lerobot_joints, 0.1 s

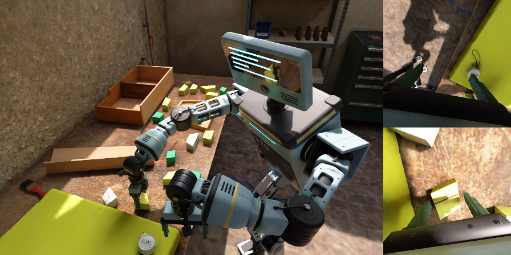R joints 112 15 -111 43 -77 70 60, 666 -207 48, 0 0 -100, -55 -83 0, 79. L joints 124 30 -84 74 92 -100 105, 604 204 284, 0 1 -100, 87 -50 0, 110. Torso joints 390. Base. Camera 767 652 1007, -33 -76 -56, -90 43 -3
{"right_j1.pos": 111.9, "right_j2.pos": 15.0, "right_j3.pos": -111.0, "right_j4.pos": 42.8, "right_j5.pos": -77.2, "right_j6.pos": 70.4, "right_j7.pos": 60.2, "right_grip.pos": 72, "left_j1.pos": 124.4, "left_j2.pos": 30.3, "left_j3.pos": -83.9, "left_j4.pos": 74.4, "left_j5.pos": 92.3, "left_j6.pos": -100.4, "left_j7.pos": 104.5, "left_grip.pos": 100, "t1.pos": 389.5, "forward.pos": 0.0, "left.pos": 0.0, "turn_left.pos": 0.0}

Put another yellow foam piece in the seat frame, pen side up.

{"right_j1.pos": 111.1, "right_j2.pos": 14.4, "right_j3.pos": -111.0, "right_j4.pos": 41.5, "right_j5.pos": -77.2, "right_j6.pos": 70.1, "right_j7.pos": 60.0, "right_grip.pos": 72, "left_j1.pos": 124.4, "left_j2.pos": 30.3, "left_j3.pos": -83.9, "left_j4.pos": 74.4, "left_j5.pos": 92.3, "left_j6.pos": -100.4, "left_j7.pos": 104.5, "left_grip.pos": 100, "t1.pos": 389.6, "forward.pos": 0.0, "left.pos": 0.0, "turn_left.pos": 0.0}
